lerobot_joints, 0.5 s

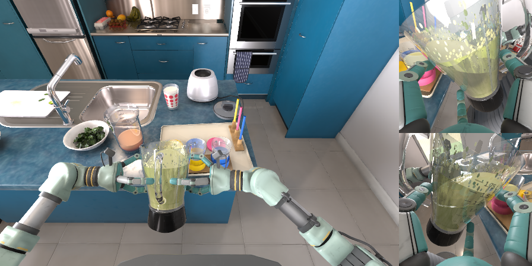R joints 24 26 -42 104 106 -46 89, 458 53 130, 20 97 -16, 69 -26 -68, 119, tips 0 -74 146, 53 45 145, -43 39 146. L joints 17 39 -18 92 142 -82 78, 460 157 128, 13 -98 -17, -70 -21 69, 120, tips 0 75 146, 48 -48 145, -45 -40 146. Torso joints 504. Base. Head 0 43. Camera 111 3 644, 73 0 -69, 0 -100 0
{"right_j1.pos": 24.3, "right_j2.pos": 26.4, "right_j3.pos": -42.2, "right_j4.pos": 103.9, "right_j5.pos": 105.7, "right_j6.pos": -46.4, "right_j7.pos": 89.1, "right_grip.pos": 83, "right_thumb_x.pos": 0.0, "right_thumb_y.pos": -74.2, "right_thumb_z.pos": 145.9, "right_index_x.pos": 53.0, "right_index_y.pos": 44.6, "right_index_z.pos": 145.2, "right_middle_x.pos": -43.4, "right_middle_y.pos": 39.1, "right_middle_z.pos": 145.6, "left_j1.pos": 16.7, "left_j2.pos": 39.2, "left_j3.pos": -17.9, "left_j4.pos": 92.3, "left_j5.pos": 142.4, "left_j6.pos": -81.6, "left_j7.pos": 78.4, "left_grip.pos": 84, "left_thumb_x.pos": 0.0, "left_thumb_y.pos": 75.4, "left_thumb_z.pos": 146.3, "left_index_x.pos": 47.9, "left_index_y.pos": -47.7, "left_index_z.pos": 145.0, "left_middle_x.pos": -45.1, "left_middle_y.pos": -40.4, "left_middle_z.pos": 145.5, "t1.pos": 503.8, "forward.pos": 0.0, "left.pos": 0.0, "turn_left.pos": 0.0, "pan.pos": 0.0, "tilt.pos": 43.0}

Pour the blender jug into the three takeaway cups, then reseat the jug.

{"right_j1.pos": 22.8, "right_j2.pos": 31.0, "right_j3.pos": -37.7, "right_j4.pos": 103.9, "right_j5.pos": 115.8, "right_j6.pos": -51.1, "right_j7.pos": 85.1, "right_grip.pos": 73, "right_thumb_x.pos": 0.0, "right_thumb_y.pos": -67.0, "right_thumb_z.pos": 147.7, "right_index_x.pos": 50.7, "right_index_y.pos": 29.3, "right_index_z.pos": 147.7, "right_middle_x.pos": -43.3, "right_middle_y.pos": 24.6, "right_middle_z.pos": 146.8, "left_j1.pos": 19.1, "left_j2.pos": 33.0, "left_j3.pos": -22.7, "left_j4.pos": 97.0, "left_j5.pos": 132.6, "left_j6.pos": -74.2, "left_j7.pos": 82.6, "left_grip.pos": 74, "left_thumb_x.pos": 0.0, "left_thumb_y.pos": 67.5, "left_thumb_z.pos": 148.4, "left_index_x.pos": 50.2, "left_index_y.pos": -29.1, "left_index_z.pos": 147.7, "left_middle_x.pos": -43.7, "left_middle_y.pos": -24.9, "left_middle_z.pos": 147.0, "t1.pos": 504.1, "forward.pos": 0.0, "left.pos": -0.2, "turn_left.pos": 0.0, "pan.pos": 0.1, "tilt.pos": 43.0}
